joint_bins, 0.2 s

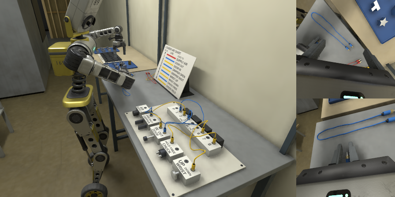R joints 57 -10 -100 82 75 -30 160, 230 294 901, -23 78 -59, 96 28 0, 18. L joints 107 106 -94 125 93 -103 -21, 260 440 1067, 0 0 -100, 64 77 0, 110. Torso joints 477. Base. Camera 282 -1121 1491, 12 86 -49, 99 -14 0

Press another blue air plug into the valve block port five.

128 141 129 139 129 128 125 43 128 128 128 128 128 128 128 255 128 128 128 128
